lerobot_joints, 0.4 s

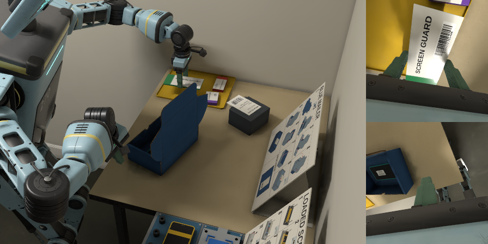R joints 99 52 -93 138 -109 74 -62, 345 -146 142, 14 22 -96, -49 -83 -26, 0. L joints 82 60 -73 87 77 -82 14, 503 419 73, 1 -1 -100, -20 -98 1, 73. Torso joints 465. Base. Camera 627 -1142 1131, -6 77 -64, 100 8 0
{"right_j1.pos": 98.9, "right_j2.pos": 52.1, "right_j3.pos": -92.9, "right_j4.pos": 137.8, "right_j5.pos": -109.4, "right_j6.pos": 73.9, "right_j7.pos": -62.0, "right_grip.pos": 0, "left_j1.pos": 81.6, "left_j2.pos": 60.3, "left_j3.pos": -72.5, "left_j4.pos": 87.4, "left_j5.pos": 77.4, "left_j6.pos": -82.4, "left_j7.pos": 14.2, "left_grip.pos": 66, "t1.pos": 465.4, "forward.pos": 0.0, "left.pos": 0.0, "turn_left.pos": 0.0}

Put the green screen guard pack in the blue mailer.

{"right_j1.pos": 98.9, "right_j2.pos": 52.2, "right_j3.pos": -92.8, "right_j4.pos": 137.9, "right_j5.pos": -109.4, "right_j6.pos": 73.9, "right_j7.pos": -62.0, "right_grip.pos": 0, "left_j1.pos": 86.6, "left_j2.pos": 51.4, "left_j3.pos": -71.7, "left_j4.pos": 90.8, "left_j5.pos": 76.9, "left_j6.pos": -90.6, "left_j7.pos": 48.0, "left_grip.pos": 58, "t1.pos": 465.0, "forward.pos": -0.2, "left.pos": -0.1, "turn_left.pos": 0.0}
